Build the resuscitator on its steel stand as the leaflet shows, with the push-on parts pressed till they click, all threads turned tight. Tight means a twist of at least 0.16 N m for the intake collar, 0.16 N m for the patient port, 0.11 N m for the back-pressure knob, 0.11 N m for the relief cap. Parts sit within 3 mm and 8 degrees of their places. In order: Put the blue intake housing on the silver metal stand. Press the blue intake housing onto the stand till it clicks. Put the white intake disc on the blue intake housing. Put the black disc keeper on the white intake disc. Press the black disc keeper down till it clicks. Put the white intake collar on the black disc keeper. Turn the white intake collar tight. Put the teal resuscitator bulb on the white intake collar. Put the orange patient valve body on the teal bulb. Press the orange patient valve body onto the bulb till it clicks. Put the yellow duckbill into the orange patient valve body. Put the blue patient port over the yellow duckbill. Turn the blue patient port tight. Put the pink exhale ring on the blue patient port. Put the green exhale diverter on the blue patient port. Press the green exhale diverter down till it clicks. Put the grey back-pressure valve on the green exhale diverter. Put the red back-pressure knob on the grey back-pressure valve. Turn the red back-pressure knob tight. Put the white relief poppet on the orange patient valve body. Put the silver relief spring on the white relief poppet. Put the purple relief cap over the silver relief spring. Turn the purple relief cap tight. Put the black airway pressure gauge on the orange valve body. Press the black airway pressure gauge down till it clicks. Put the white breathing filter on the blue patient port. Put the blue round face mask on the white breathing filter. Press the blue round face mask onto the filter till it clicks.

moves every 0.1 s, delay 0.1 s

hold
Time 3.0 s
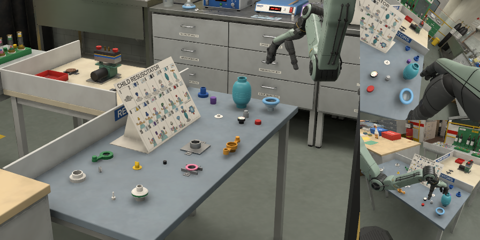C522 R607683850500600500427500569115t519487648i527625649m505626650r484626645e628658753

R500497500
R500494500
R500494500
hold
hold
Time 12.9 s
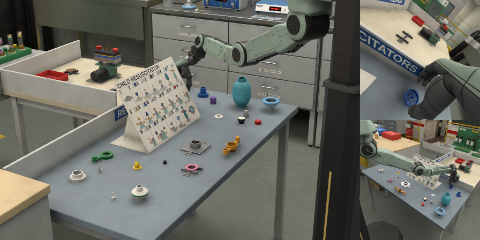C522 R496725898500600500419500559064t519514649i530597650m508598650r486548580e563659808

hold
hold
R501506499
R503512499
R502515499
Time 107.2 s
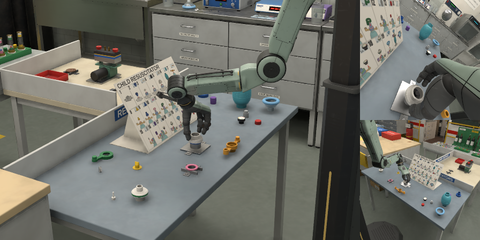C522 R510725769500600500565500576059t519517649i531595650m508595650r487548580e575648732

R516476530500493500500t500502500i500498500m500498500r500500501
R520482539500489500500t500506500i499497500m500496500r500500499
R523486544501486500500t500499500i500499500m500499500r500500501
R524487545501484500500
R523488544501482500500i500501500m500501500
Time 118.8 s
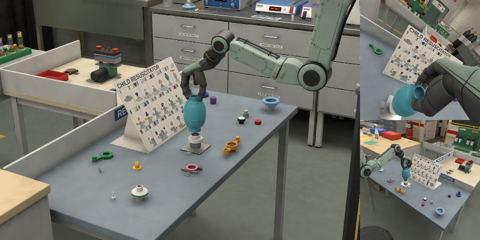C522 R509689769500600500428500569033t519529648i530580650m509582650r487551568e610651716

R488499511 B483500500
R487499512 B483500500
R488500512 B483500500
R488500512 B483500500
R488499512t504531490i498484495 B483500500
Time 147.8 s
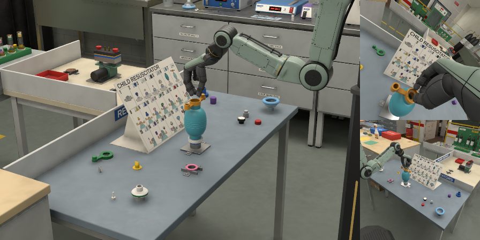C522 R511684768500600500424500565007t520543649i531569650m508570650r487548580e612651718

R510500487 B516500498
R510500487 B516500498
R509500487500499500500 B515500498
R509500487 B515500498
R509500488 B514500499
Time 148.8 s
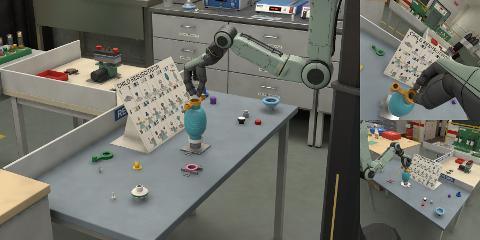C522 R511684768500600500425500566007t520543649i531569650m508570650r487548580e614652724

R507500491 B511500499
R506500492 B509500499
R506500492 B509500499
R506500493 B508500499
R505500494 B508500499
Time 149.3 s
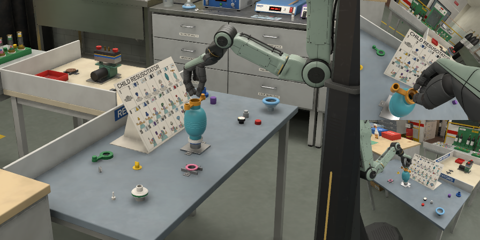C522 R511684768500600500425500566007t520543649i531569650m508570650r487548580e615652727

R504500495 B507500499
R503500495500499500500 B506500499
R503500495 B505500499
R503500496 B504500500
R502500497 B503500500
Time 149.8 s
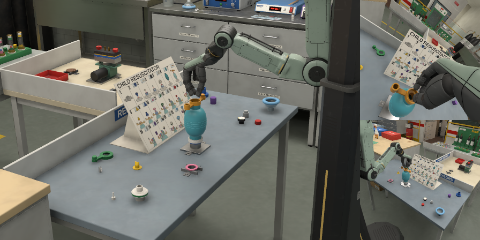C522 R510684768500600500424500565007t520543649i531569650m508570650r487548580e616652729

R501500498 B502500500
R501500498
hold
hold
hold
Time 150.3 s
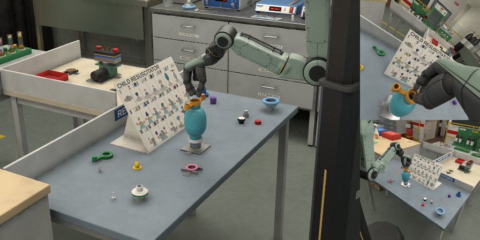C522 R511684768500600500424500565007t520543649i531569650m508570650r487548580e616651729

hold
R498490499t500499500i500501500
R495481497t500496500i500505500m500504500
R484482490500501500500t500492500i500508500m500507500
R473489482500502499500t500491499i500510500m500510500
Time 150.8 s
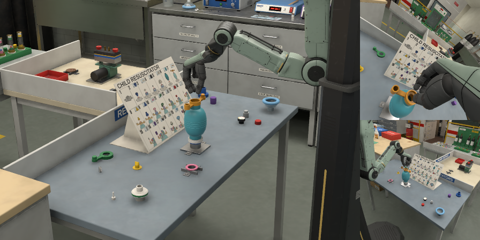C522 R510680767499600500424500565009t520542649i531570650m508570650r487548580e614652730

R465503477500502499500
R462517475500503500500t500496500
R464525475500503501500
R466527476499503501500
R467529477499503501500
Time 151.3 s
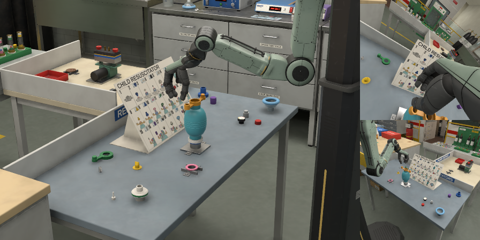C522 R490685754500600500428500569028t519532649i531580650m509580650r487548580e596652733

R468531477500504500500
R468532477500504500500
R468533478500503501500
R469534479500503501500
R471534480499503501500
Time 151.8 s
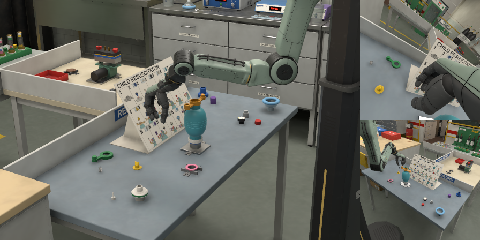C522 R474701743501600501433500574028t519532649i531580650m509580650r487548580e583650730

R473532481499503501500
R475532482
R477530484500502501500
R480529486
R486526490
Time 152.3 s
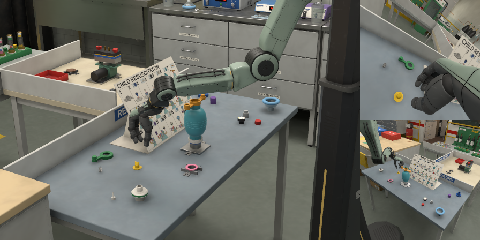C522 R459719732500600500436500577028t519532649i531580650m509580650r487548580e564644725

R493522495
R497514499
hold
hold
hold
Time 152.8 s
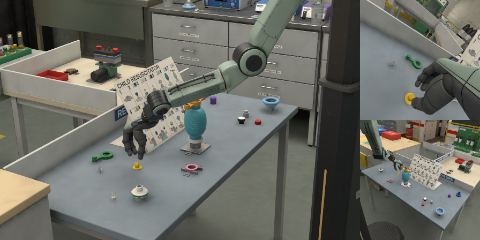C522 R454729729500600500437500577028t519532649i531580650m509580650r487548580e555639723

R501507500
R501514500
R501516500
R500514501500501500500
R500513501
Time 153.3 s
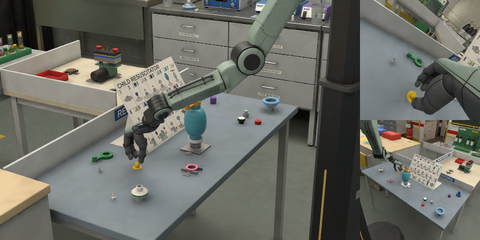C522 R455733729500600500437500577028t519532649i531580650m509580650r487548580e553638723

R500510500
R501507500
R500505500
hold
hold
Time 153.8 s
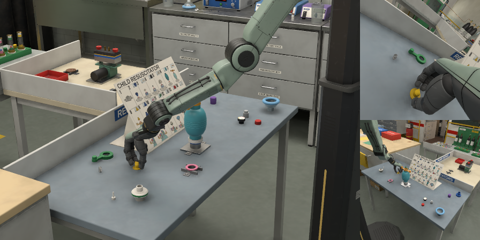C522 R455739729500600500437500578028t519532649i531580650m509580650r487548580e548635722

hold
Rt500506500i500497500m500497500
Rt500507500i500495500m500495500
Rt500507500
Rt500506500i500495500m500495500
Rt500505500i500495500m500495500
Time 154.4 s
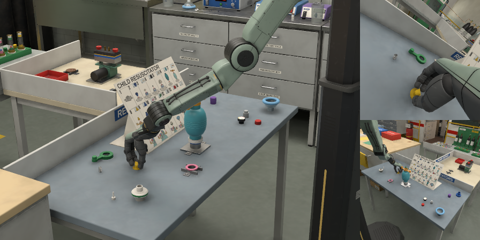C522 R455739729500600500437500578017t519539649i531575650m508576650r487548580e548634722

Rt500505500i500495500m500495500
Rt500505500i500495500m500495500
Rt500500499i499500500m500495500
Rt500503498i499498499m500499499
Rt501507498i499497499m499498499r500500497
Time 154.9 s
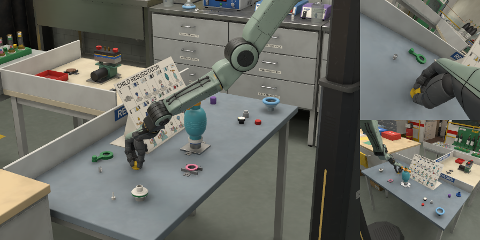C522 R455739729500600500437500578009t519542650i531571651m509570650r487548580e548634722

Rt501507498m500500499r500500496
hold
Rt500505499m500499499r500500497
Rt500504499r500501497
hold
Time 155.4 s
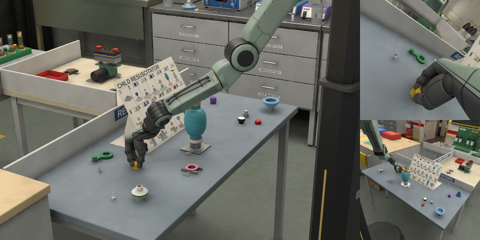C522 R455739729500600500437500578008t519543649i531572650m508570650r487548576e548634722

R500496500
R500490500
R501483503
R503476509t501505499r500500499
R506472515
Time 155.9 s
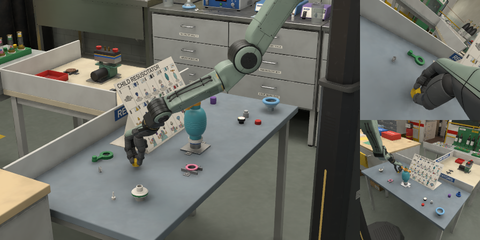C522 R455734730500600500437500578008t519543649i531571650m508570650r487549574e552637723

R509470520t501506499i499496499r500501498
R511469525m500498499
R515467527
R519466529
R523466530
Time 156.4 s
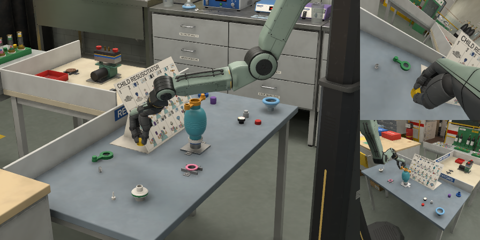C522 R460717741500600500437500578008t519543649i531571651m508570649r487550572e567645729

R526466529
R529467527
R531468526
R532470525500500499500
R534471523
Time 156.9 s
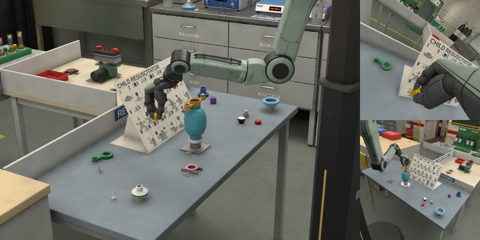C522 R475699756499600500437500578008t519543649i531571651m508570649r487550572e584650733

R538472520
R540473518
R542476515
R544481512
R540492507
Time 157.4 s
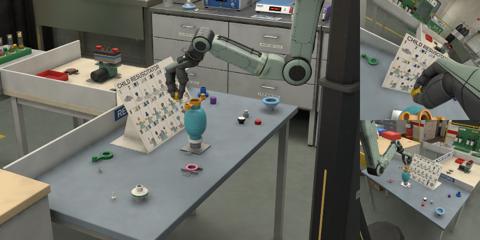C522 R496683767499600500437500578008t519543649i531571651m508570649r487550572e600652733

R533503502
R521511500
R508516500
R501513500
hold
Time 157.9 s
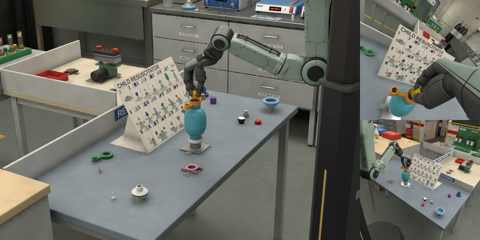C522 R511685768500600500437500578008t519543649i531571651m508570649r487550572e614652730

hold
hold
R500500499
R500501499
R499502499
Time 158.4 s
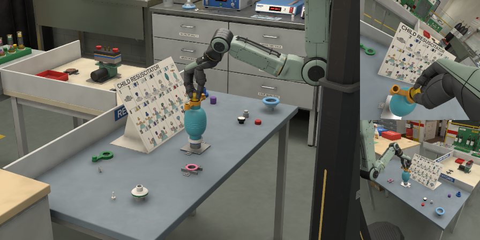C522 R511686768500600500437500578008t519543649i531571651m508570649r487550572e614652730

R500503500
R500503500
R500504500
hold
hold
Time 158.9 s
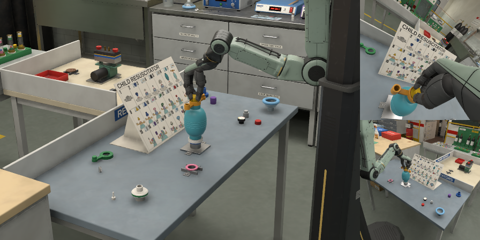C522 R510688768500600500437500578008t519543649i531571651m508570649r487550572e615652730

hold
Rt500504499i500497499m500499500
Rt500501500i500499500m500499500
Rt500499500i500501500m500501500
hold
Rt500499500i500502500m500502500
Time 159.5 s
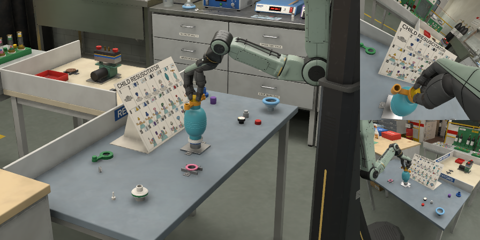C522 R510688768500600500437500578010t519542649i531572651m508571650r487550572e615652730

Rt500499500
Rt500496500i500505500m500504500
Rt501492500i499508500m500507500r500499503
Rt501494499i499508499m500506500r500499505
Ri500506499m500503500r500499506
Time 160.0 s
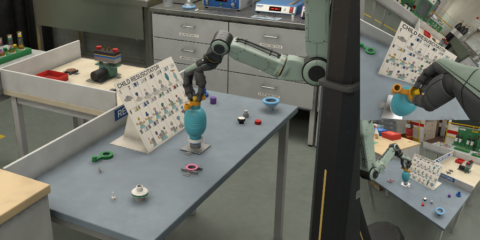C522 R510688768500600500437500578021t519537649i530577650m508577650r487550573e615652730

Rm500499500r500499505
Ri501498500
Ri500496501m500499500
Rr500500501
hold
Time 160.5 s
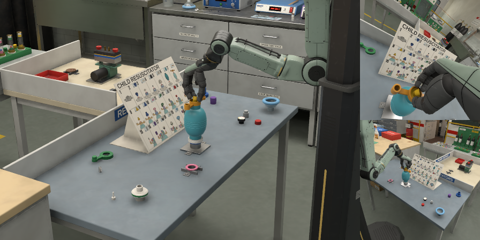C522 R510688768500600500437500578024t519535648i531578650m508577650r487548579e615652730

hold
R500489500
R501479503t500498500i500502499m500502500
R502479517t500494500i500506499m500506500
R503483533t500493500i500507500m500507500
